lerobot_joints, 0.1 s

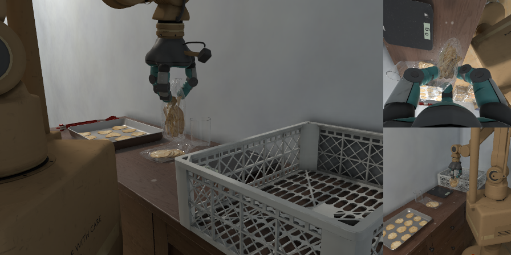R joints -41 1 135 8 88 -163, 277 251 225, -7 12 -99, -91 -40 1, 32, tips 0 -26 119, 23 13 118, -23 13 118. Torso joints 118. Camera 407 -448 308, -12 97 -23, 99 11 -3
{"j1.pos": -40.8, "j2.pos": 0.9, "j3.pos": 134.8, "j4.pos": 7.7, "j5.pos": 88.4, "j6.pos": -163.1, "grip.pos": 24, "thumb_x.pos": 0.0, "thumb_y.pos": -26.3, "thumb_z.pos": 119.0, "index_x.pos": 23.0, "index_y.pos": 13.3, "index_z.pos": 118.1, "middle_x.pos": -22.5, "middle_y.pos": 13.0, "middle_z.pos": 118.1, "t1.pos": 118.2}

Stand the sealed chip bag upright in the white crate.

{"j1.pos": -40.8, "j2.pos": 0.9, "j3.pos": 134.7, "j4.pos": 7.7, "j5.pos": 88.4, "j6.pos": -163.1, "grip.pos": 21, "thumb_x.pos": 0.0, "thumb_y.pos": -24.8, "thumb_z.pos": 117.6, "index_x.pos": 21.4, "index_y.pos": 12.8, "index_z.pos": 117.1, "middle_x.pos": -21.1, "middle_y.pos": 12.1, "middle_z.pos": 116.9, "t1.pos": 118.2}
